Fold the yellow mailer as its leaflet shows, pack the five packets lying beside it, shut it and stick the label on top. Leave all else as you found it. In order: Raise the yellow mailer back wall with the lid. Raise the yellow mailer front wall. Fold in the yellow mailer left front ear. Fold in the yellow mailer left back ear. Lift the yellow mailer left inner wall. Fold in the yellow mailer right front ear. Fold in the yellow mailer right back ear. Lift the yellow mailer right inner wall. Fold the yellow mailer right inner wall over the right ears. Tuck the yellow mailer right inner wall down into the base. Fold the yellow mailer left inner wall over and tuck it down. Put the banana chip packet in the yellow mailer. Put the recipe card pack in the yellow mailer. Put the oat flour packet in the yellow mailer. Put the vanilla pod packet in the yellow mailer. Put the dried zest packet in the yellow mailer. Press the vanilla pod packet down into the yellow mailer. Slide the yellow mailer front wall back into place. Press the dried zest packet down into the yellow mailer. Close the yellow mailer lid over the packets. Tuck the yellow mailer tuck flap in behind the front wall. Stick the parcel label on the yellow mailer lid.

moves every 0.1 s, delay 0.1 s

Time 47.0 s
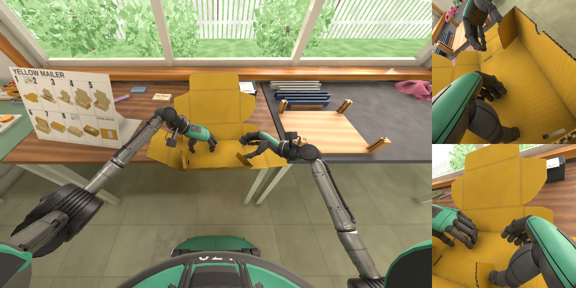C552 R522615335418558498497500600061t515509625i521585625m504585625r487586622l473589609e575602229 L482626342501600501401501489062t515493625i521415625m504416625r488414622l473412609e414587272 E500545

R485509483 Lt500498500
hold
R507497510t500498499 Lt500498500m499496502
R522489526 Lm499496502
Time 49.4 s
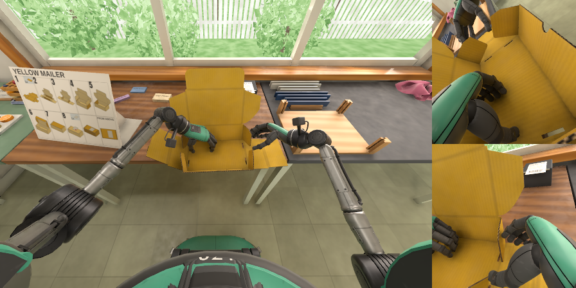C552 R533613344422562497498502600063t515508624i520586625m504585625r487586622l473589609e581599239 L482626342501600501401501489062t515492624i521414626m504415625r488414622l473412609e414587272 E500545

R469506514501499500500e481505514
R472512515
R481512512 Li500500499m499493501
R492506506i500501500
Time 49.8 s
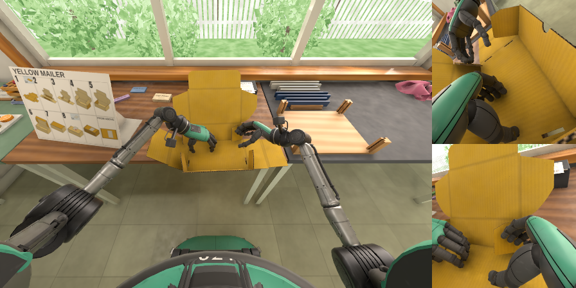C552 R520615349421561498497499600061t515508624i521584625m504585625r487586622l473589609e573601244 L482626342501600501401501489062t515491624i521414626m504415626r488414622l473412609e414587272 E500545

R510496498 Li500501499
R531485490r500501500 Lt501498500
R546481489 Lt501499500
R552486494i500501500
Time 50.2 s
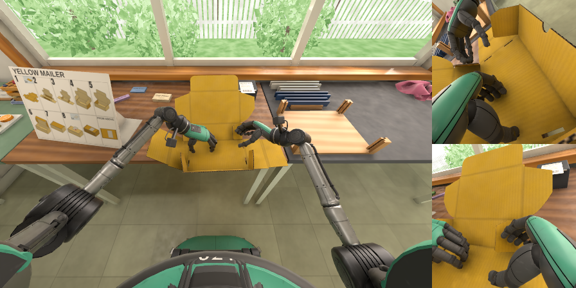C552 R524613348421562498497499600062t515508624i521585625m504585625r488586622l473589609e576600242 L482626342501600501401501489062t515491624i521415625m504414625r488414622l473412609e414587272 E500545

R540492498499500500500
R519497501
hold
Li500499501
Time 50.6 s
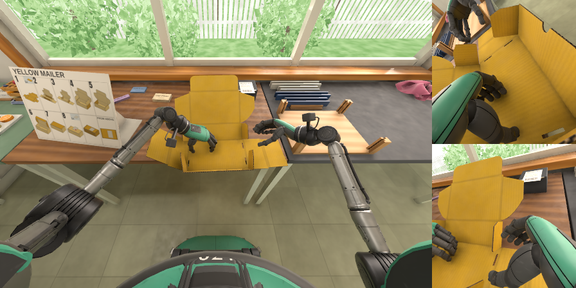C552 R539608346421562498498500600062t515508624i521585625m504585625r488586622l473589609e583597240 L482626342501600501401501489062t515492624i521415625m504415625r488414622l473412609e414587272 E500545

hold
hold
hold
R500502503 Lm499493502
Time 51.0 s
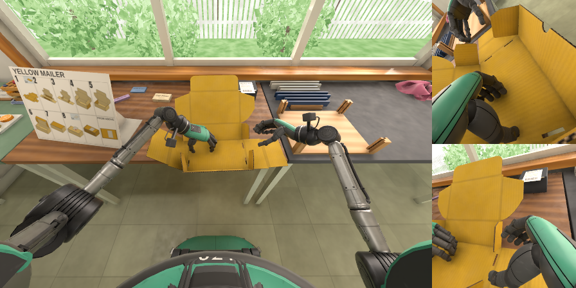C552 R539608346421562498498500600062t515508624i521585625m504585625r488586622l473589609e583597240 L482626342501600501401501489062t515491624i521415626m504414625r488414622l473412609e414587272 E500545

hold
R500502502 Lm499494502
hold
hold
R519501487500504500500 Lt500500501
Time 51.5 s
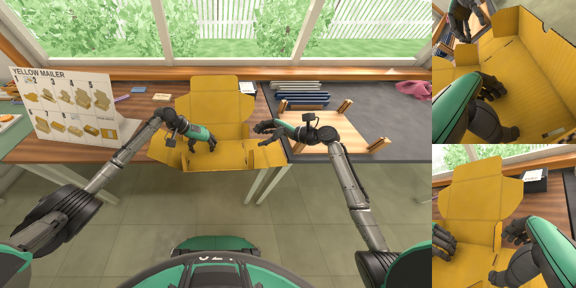C552 R539609346421562498498500600062t515508624i521585625m504585625r488586622l473589609e583597240 L482626342501600501401501489062t515492624i521415626m504414625r488414622l473412609e414587272 E500545

R537501472500507500500
R542501463500508500500e507498451
R539502460500509500500 Li500498499
R536503458499509501500 Lt500496500i500501500m500499501
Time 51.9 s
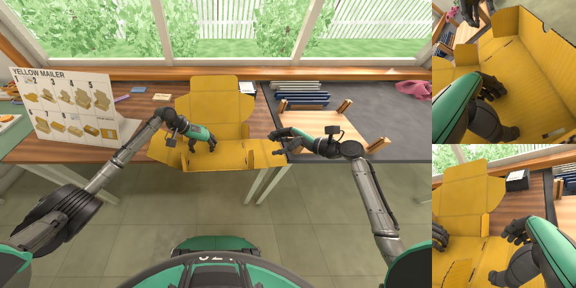C552 R553609333422562507508499600062t515508624i521585625m504585625r488586622l473589609e586597226 L482626342501600501401501489062t515492625i521415626m504415625r488414622l473412609e414587272 E500545

R533503460499508501500 Lt501487499i500506500m500503500
R521503476500505500500 Lt501477497i500511500m500506499
R508502493 Lt501476497i500511499
Lt501484498i500509499m500504499
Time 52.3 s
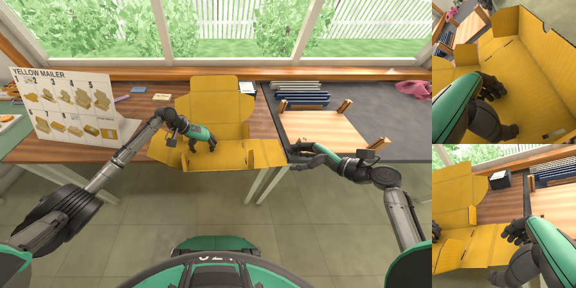C552 R565610320423562515519499598062t515508624i521585625m504585625r488586622l473589609e584594207 L482626342501600501401501489052t515484624i521416626m504418625r488414622l473412609e414587272 E500545

Lt500499500i500506500m500499500
Lt500509501i500502500m500497500
Lt499512502i500501501m500497501
R499500501 Lt499513502i500500501m500497501
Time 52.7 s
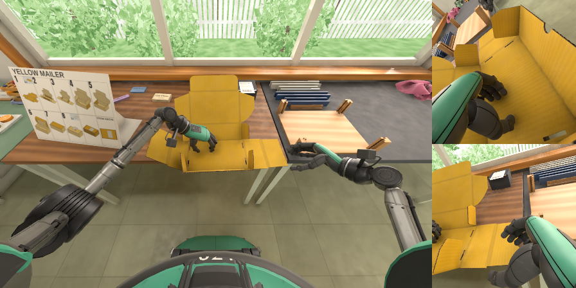C552 R565610320423562515518499598062t515508624i521585625m504585625r488586622l473589609e584594207 L482626342502600501401502489040t516473623i521418625m504419624r488414622l473412609e414587272 E500545

R498499501 Lt499514502i500499501
Lt499513501i500499500
Lt499513501m500498500
Li500498500
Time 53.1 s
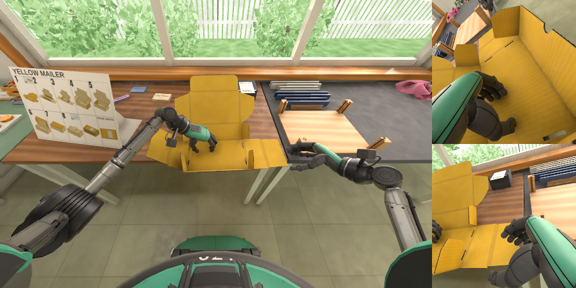C552 R564609320423562515518499598062t515508624i521585625m504585625r488586622l473589609e584594207 L482626342501600501401502489046t516478623i521417625m504417625r488414622l473412609e414587272 E500545

Lt500512501
R508507497500502502500
R524519490501505505500
R531532486501507507500
R527539487501506507500
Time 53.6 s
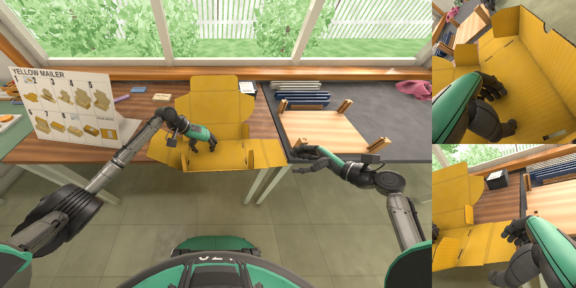C552 R569613318421559518521499598062t515508624i521585625m504585625r488586622l473589609e582594204 L482626342501600501401501489049t516480623i521417625m504417625r488414622l473412609e414587272 E500545

R517545491501504504500 Lt499510501
R505548495 Lm500498501
R485538498499501500500
R460518500
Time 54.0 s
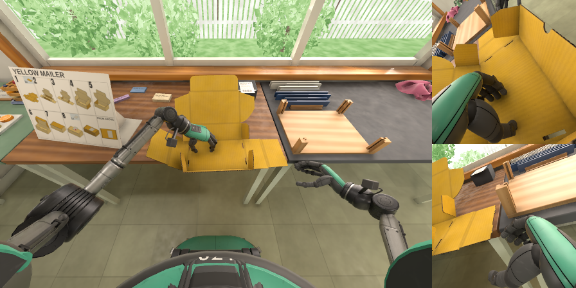C552 R577632313419553524528499596062t515508624i521585625m504585625r488586622l473589609e575597203 L482626342501600501401501489050t516482623i521417625m504417625r488414622l473412609e414587272 E500545

R455494501
R470475501
R483465502503497499500
R486464505508491497500
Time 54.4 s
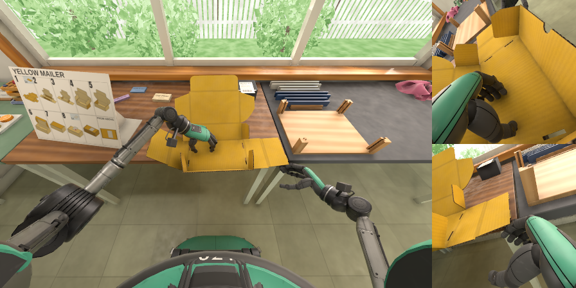C552 R562631313419553524529500596062t515508624i521585625m504585625r488586622l473589609e569597199 L482626342501600501401501489052t516483624i521416625m504416625r488414622l473412609e414587272 E500545

R484467508513486495500
R482471510515483494500
R481475510516482493500
R479479511517482493500
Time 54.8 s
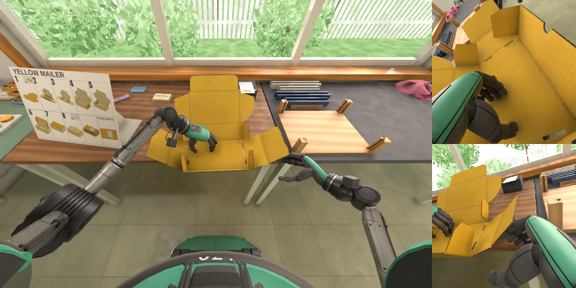C552 R555617315419555519510482598062t515508624i521585625m504585625r488586622l473589609e572597202 L482626342501600501401501489053t515484624i521417625m504417625r488414622l473412609e414587272 E500545

R474483513517483494500i500501500
R468486515516484494500
R463491515514484494500
R462496515513485495500
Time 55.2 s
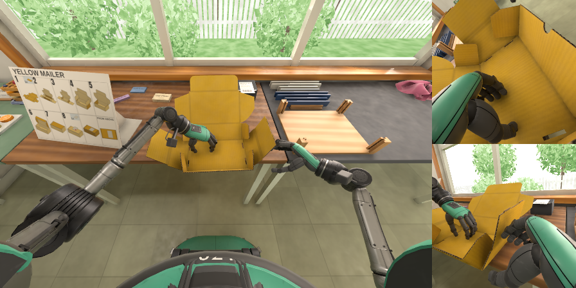C552 R546609319421559513486461591062t515508624i521585625m504585625r488586622l473589609e575599212 L482626342501600501401501489053t515484624i521417625m504417625r488414622l473412609e414587272 E500545

R470500512510489496500
R485501506505495498500i500502501
R508498503
R531493502
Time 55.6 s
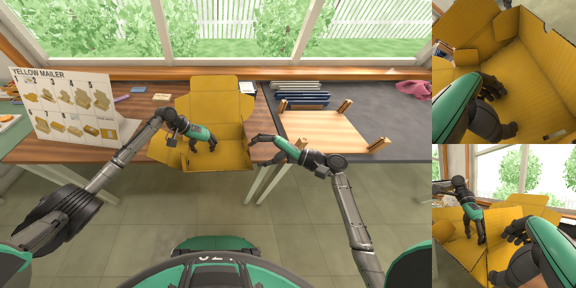C552 R533608324423563509466448578062t515508624i521585625m504585625r488586622l473589609e574601220 L482626342501600501401501489053t516484624i521417625m504417625r488414622l473412609e414587272 E500545

R545494503e513495505
R549501504
R549503505501499500500i500500499
R548498507502497499500
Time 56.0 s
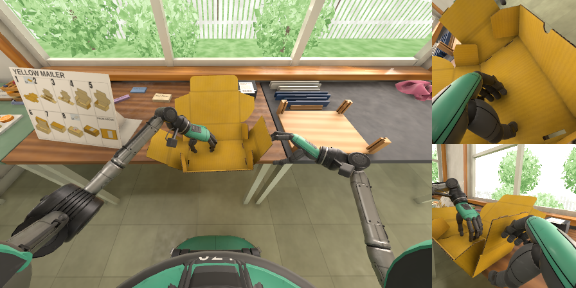C552 R550606325423563509466447578063t515508624i521586626m504585625r488586622l473589609e579600223 L482626342501600501401501489053t516484624i521417625m504417625r488414622l473412609e414587272 E500545

R545486510505494497500i500499499
R539474513508491496500
R527475511507493497500
R512488506503496498500
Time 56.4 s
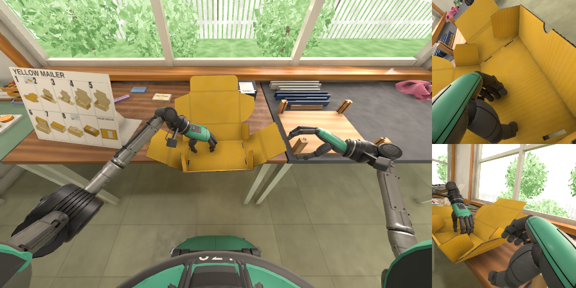C552 R569601328425565508458443570062t515508624i521585625m504585625r488586622l473589609e589595232 L482626342501600501401501489053t516484624i521417625m504417625r488414622l473412609e414587272 E500545

hold
R499500502500500500500
hold
R499502505495502500500t500495500i500505500m500506500r500505500l500504499 L497503496499499501500t500489499i500511499m500510499r500514500l500515500
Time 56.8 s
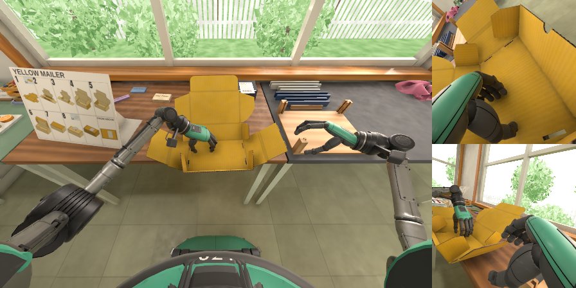C552 R573598329425566508455441567062t515508624i521585625m504585625r488586622l473589609e591593235 L482626342501600501401501489053t516484624i521417625m504417625r488414622l473412609e414587272 E500545

R499505511485506499500t500489500i500511500m500511500r500511500l500508497 L497489490499498501500t501474495i500519498m500514499
R499506516479509498500t500485500i500516500m500516500r500513500l500511495 L500475479501490500500t504458486i500527495m501518497
R498506518477509497500t500484498i500515499m500516500r500512500l499512494 L504467465503477498500t504462484i499523494m500514497r500505500l500504500
R497508519477509497500t500490498r500508500l499508496 L507469460504467497500t503476489i499517495m500512497
